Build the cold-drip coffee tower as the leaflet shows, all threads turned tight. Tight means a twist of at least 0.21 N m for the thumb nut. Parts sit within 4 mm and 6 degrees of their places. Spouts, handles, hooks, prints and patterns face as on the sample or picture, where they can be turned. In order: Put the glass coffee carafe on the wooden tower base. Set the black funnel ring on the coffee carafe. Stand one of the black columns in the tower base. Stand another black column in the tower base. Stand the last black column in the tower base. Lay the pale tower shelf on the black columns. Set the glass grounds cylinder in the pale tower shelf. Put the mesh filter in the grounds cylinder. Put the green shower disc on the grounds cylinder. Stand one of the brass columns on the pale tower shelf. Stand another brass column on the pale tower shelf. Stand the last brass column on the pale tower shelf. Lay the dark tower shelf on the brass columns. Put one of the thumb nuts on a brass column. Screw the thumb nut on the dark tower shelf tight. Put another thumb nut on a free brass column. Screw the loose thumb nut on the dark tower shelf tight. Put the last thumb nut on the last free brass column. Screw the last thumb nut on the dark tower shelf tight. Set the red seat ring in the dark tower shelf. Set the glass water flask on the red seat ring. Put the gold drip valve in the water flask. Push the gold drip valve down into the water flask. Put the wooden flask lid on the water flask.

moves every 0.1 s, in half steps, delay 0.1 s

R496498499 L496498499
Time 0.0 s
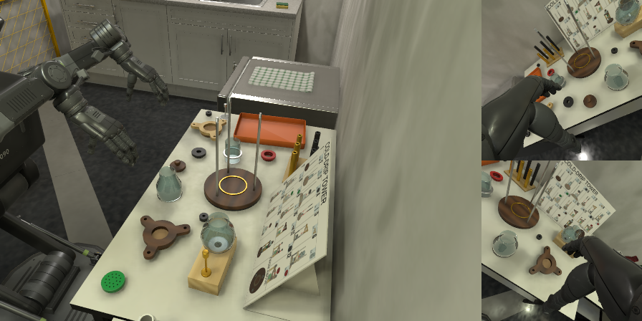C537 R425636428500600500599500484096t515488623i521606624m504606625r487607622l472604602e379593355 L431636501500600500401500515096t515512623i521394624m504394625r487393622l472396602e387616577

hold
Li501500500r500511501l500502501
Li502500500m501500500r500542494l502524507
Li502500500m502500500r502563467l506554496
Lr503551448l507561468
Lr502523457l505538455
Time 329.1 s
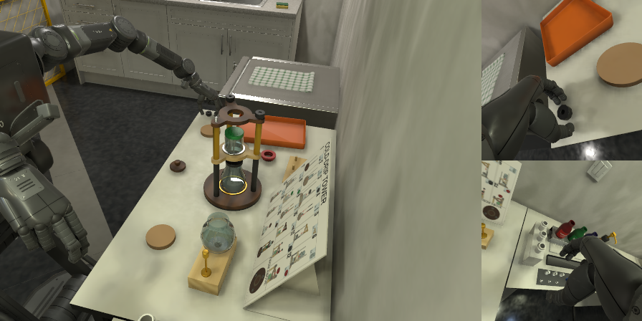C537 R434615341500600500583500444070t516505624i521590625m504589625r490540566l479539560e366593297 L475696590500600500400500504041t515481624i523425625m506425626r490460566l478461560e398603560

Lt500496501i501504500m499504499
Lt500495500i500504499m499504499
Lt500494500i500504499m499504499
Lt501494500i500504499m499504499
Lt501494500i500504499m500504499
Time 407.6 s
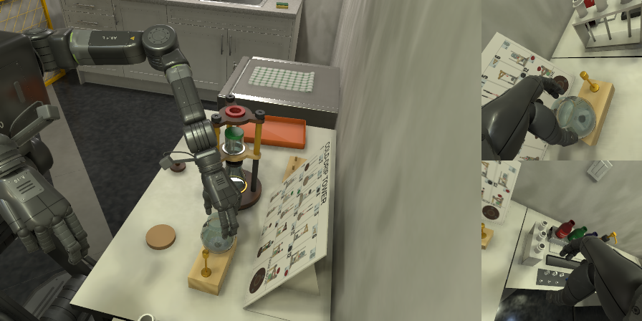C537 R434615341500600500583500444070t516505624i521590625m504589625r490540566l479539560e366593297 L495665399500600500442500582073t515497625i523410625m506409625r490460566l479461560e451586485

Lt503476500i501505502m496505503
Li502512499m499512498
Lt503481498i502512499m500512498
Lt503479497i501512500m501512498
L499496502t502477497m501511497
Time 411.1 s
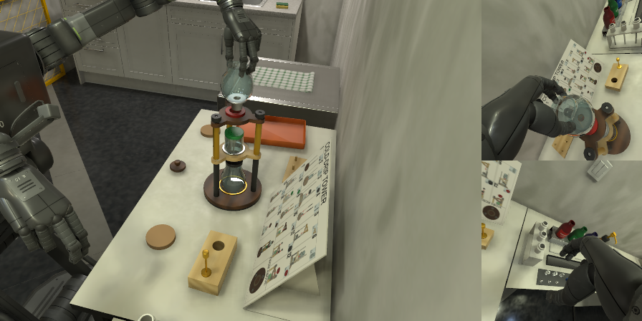C537 R434615341500600500583500444070t516505624i521590625m504589625r490540566l479539560e366593297 L503590468498600498442500581048t517482627i526418627m504420625r490460566l479461560e431564531

hold
L497496497
hold
hold
hold
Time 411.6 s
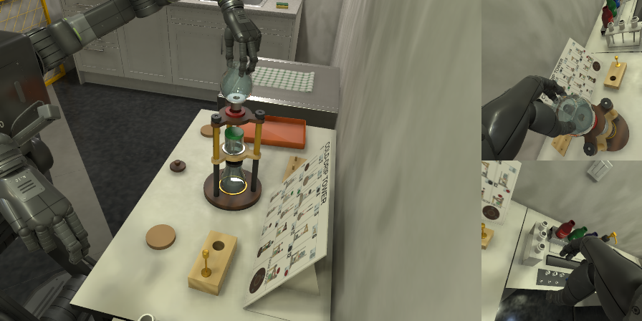C537 R434615341500600500583500444070t516505624i521590625m504589625r490540566l479539560e366593297 L503590469497600498442500581048t517482627i526418627m504420625r490460566l479461560e431565531

hold
L496496499
hold
hold
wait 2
L496498499501500503500
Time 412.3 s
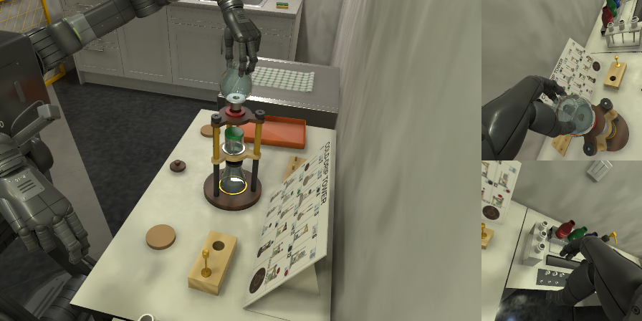C537 R434615341500600500583500444070t516505624i521590625m504589625r490540566l479539560e366593297 L503590468497600498442500581048t517482627i526418627m504420625r490460566l479461560e431565531

hold
L498498499501500503500
L498500499
L496504499
L496506500
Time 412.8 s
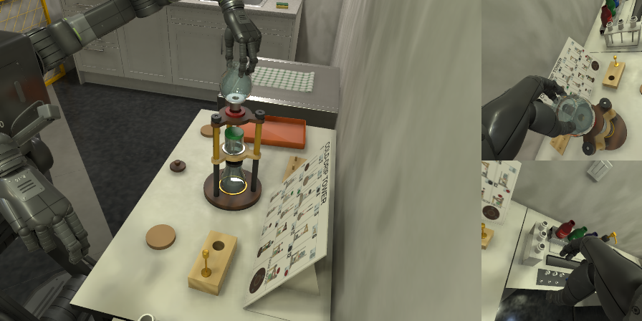C537 R434615341500600500583500444070t516505624i521590625m504589625r490540566l479539560e366593297 L503591468495600499442498581048t517482627i526418627m504420625r490460566l479461560e432565531

L497508501
L497508501
L497496501
hold
hold
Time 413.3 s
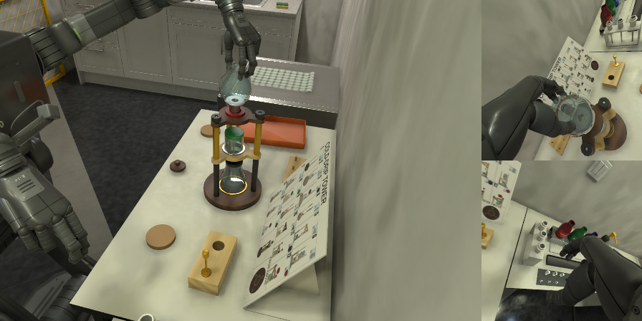C537 R434615341500600500583500444070t516505624i521590625m504589625r490540566l479539560e366593297 L503592468495600499442498581048t517481627i526418627m504420625r490460566l479461560e432565531

hold
hold
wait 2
L498492499
L498486499
hold
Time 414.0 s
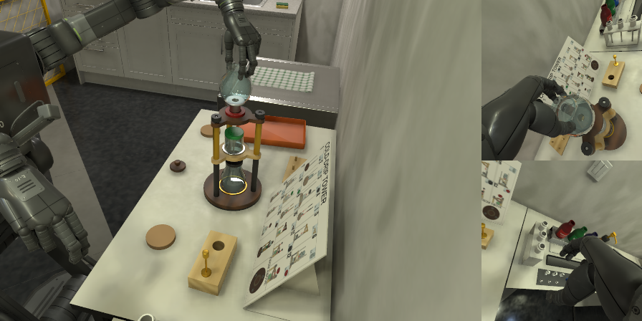C537 R434615341500600500583500444070t516505624i521590625m504589625r490540566l479539560e366593297 L503592468495600499442498581048t517481627i526418627m504420625r490460566l479461560e432565531

hold
hold
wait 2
L500498500497500501500
L500500500
L498504499
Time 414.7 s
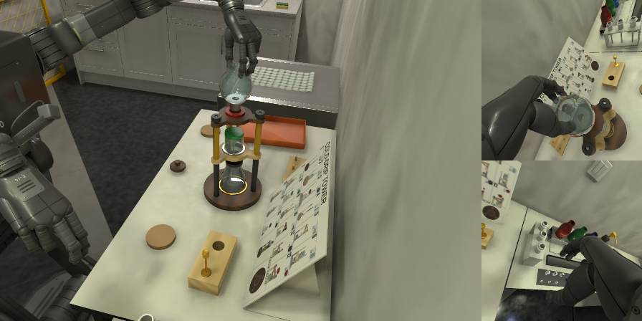C537 R434615341500600500583500444070t516505624i521590625m504589625r490540566l479539560e366593297 L503591468495600498442499581048t517481627i526418627m504420625r490460566l479461560e432565530

L497508501
L497508501
L497508501
L496508500
L497508501
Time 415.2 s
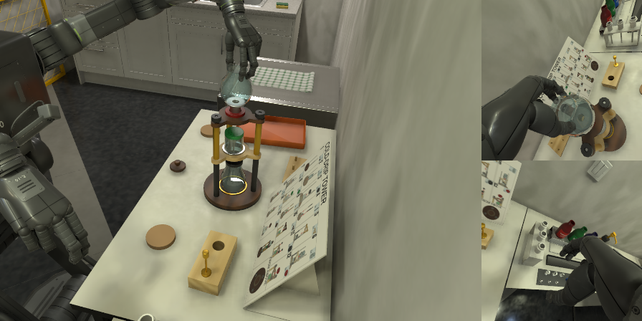C537 R434615341500600500583500444070t516505624i521590625m504589625r490540566l479539560e366593297 L503594468495600498442499581048t517481627i526418627m504420625r490460566l479461560e432567531

L498506499
L498506499
L496506499
L497508501
L497508501
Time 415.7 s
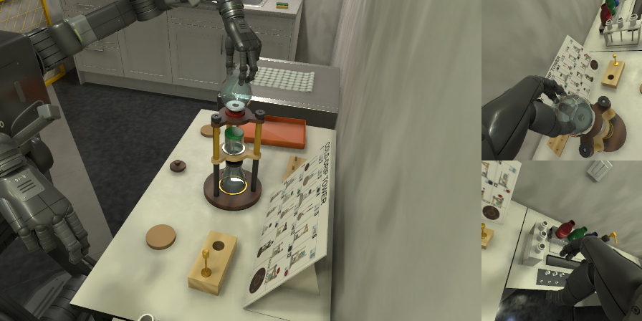C537 R434615341500600500583500444070t516505624i521590625m504589625r490540566l479539560e366593297 L503596468495600498442499581048t517481627i526418627m504420625r490460566l479461560e432568532

L497508501
L496506499
hold
hold
L497496501
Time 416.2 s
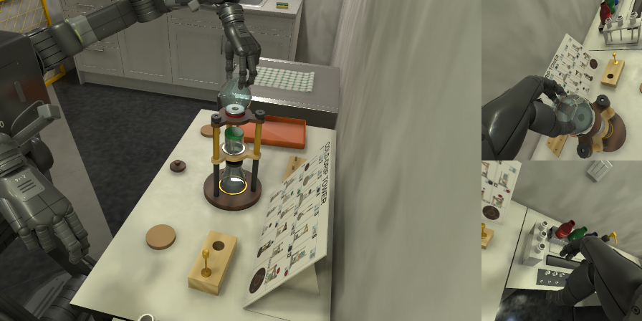C537 R434615341500600500583500444070t516505624i521590625m504589625r490540566l479539560e366593297 L503599468495600498442499581048t517481627i526418627m504420625r490460566l479461560e432569532

hold
hold
Lt496516498i501491500m500489501
Lt495521497i501488499m500488501
Lt496523497i501488499m500488501
Lt498513497i498494499m500491499
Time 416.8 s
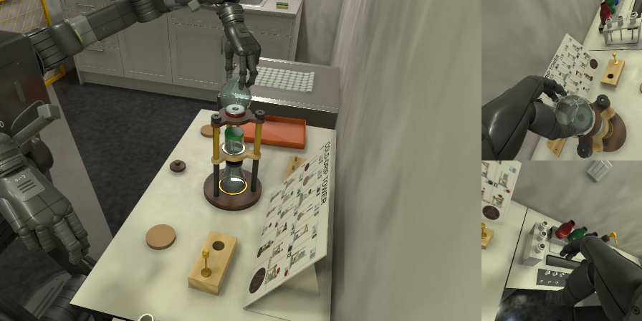C537 R434615341500600500583500444070t516505624i521590625m504589625r490540566l479539560e366593297 L503598468495600498442499581071t513496625i527409626m504410626r490460566l479461560e432569532

Lt499498500i496500500m500498499
Lt500490501i496502500m500501499
Lt500489501i497502500
Lt501492500
hold
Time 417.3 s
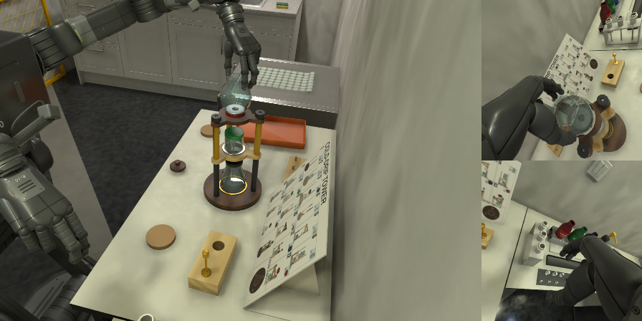C537 R434615341500600500583500444070t516505624i521590625m504589625r490540566l479539560e366593297 L503599468495600498442499581071t513494625i522408626m504407625r490460566l479461560e432569532

Li499500500
hold
hold
L498482499t502496500i502503500m503505500
L496466499t502490500i503508499m503511500
L492462488t501489500i502509499m502512500
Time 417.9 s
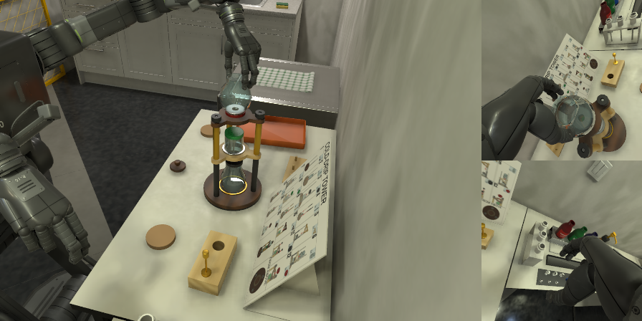C537 R434615341500600500583500444070t516505624i521590625m504589625r490540566l479539560e366593297 L504596468495600497442499581064t514489624i522410626m505410625r490460566l479461560e432568532

L484472473t501491500i501510500m500512500
L477484447t500498500i500512500m500512500e504480484
L467496422t500499500i500511500m500505500e506478479
L462508407501500498500t500499500i500505500m500504500
L461516403t500499500
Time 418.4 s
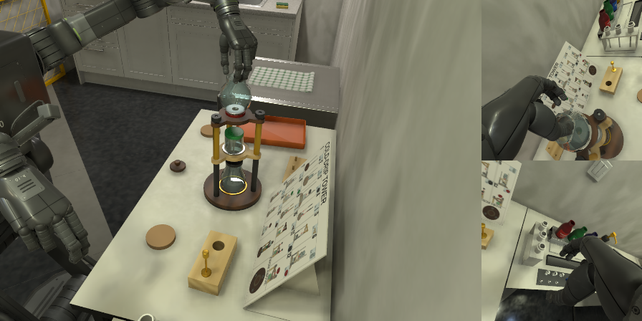C537 R434615341500600500583500444070t516505624i521590625m504589625r490540566l479539560e366594297 L498592455495600498442499581038t515479624i524427625m506427625r490460566l479461560e433563527

L464524401501500496500t501490498i499504499m500507498r500500498l500500498
L468532401502502494500t500498500i500502500m500502500r499500500l500501500e521486454
L474544403504504495500t501490498i499506499m500505499r500500498l500500499e523490449
L479552407502504494500t499504501i500499501m500497501r500500501l500500501e525496443
L484562415e524504447
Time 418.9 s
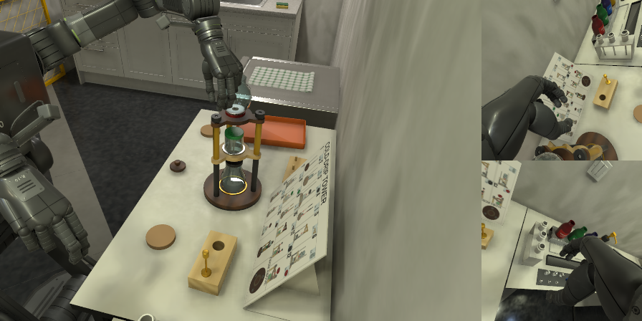C537 R434615341500600500583500444070t516505624i521590625m504589625r490540566l479539560e366593297 L491601429498600501443498582025t516472623i523431625m506432625r490460565l478461559e439561515

L487568420
L489572426498498499500m500499500
L492580429t500501500
L495580432498498499500
L498580435498498499500e522530436
